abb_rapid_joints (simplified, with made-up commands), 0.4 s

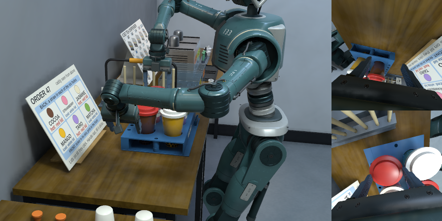R joints 111 29 -114 116 -79 70 1, 378 -86 162, 0 0 -100, -99 16 0, 83. L joints 70 62 -72 82 -65 85 -83, 471 301 147, -11 -56 -82, 98 -18 -1, 83. Torso joints 451. Base. Camera 325 1662 769, 1 -93 -38, -100 -1 1
T_ROB_R: MoveAbsJ [110.5,29.2,-113.9,116.0,-79.4,70.3,0.7], v10, fine, tool0;
T_ROB_R: g_MoveTo 82.9;
T_ROB_L: MoveAbsJ [69.7,62.4,-71.7,82.4,-64.5,84.6,-83.4], v10, fine, tool0;
T_ROB_L: g_MoveTo 82.6;
Set_torso [451.4];
Set_base [0.0,0.0,0.0];

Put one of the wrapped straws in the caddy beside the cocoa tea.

T_ROB_R: MoveAbsJ [113.5,31.3,-113.2,114.9,-75.8,72.4,-3.2], v80, fine, tool0;
T_ROB_R: g_MoveTo 79.9;
T_ROB_L: MoveAbsJ [69.7,62.3,-71.7,82.4,-64.6,84.6,-83.3], v10, fine, tool0;
